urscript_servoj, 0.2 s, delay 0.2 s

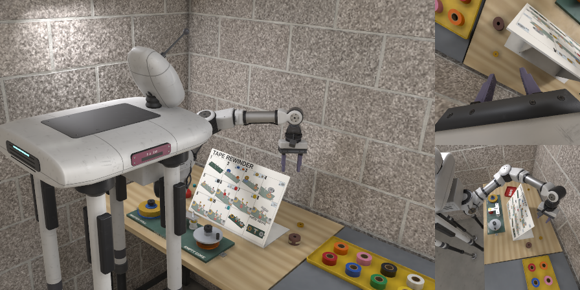R joints -29 110 84 86 65 96 75, 748 -173 263, -6 -6 -100, -70 71 0, 52. Torso joints 642. Base. Camera -681 -1042 996, 69 62 -36, 68 -73 3
servoj([-0.4993, 1.9216, 1.4683, 1.4980, 1.1393, 1.6697, 1.3154])
rq_move(135)
set_torso([0.642])
set_base([0.000, 0.000, 0.0000])

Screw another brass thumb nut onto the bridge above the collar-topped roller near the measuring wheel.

servoj([-0.4025, 1.8151, 1.5989, 1.4769, 1.2233, 1.5051, 1.0479])
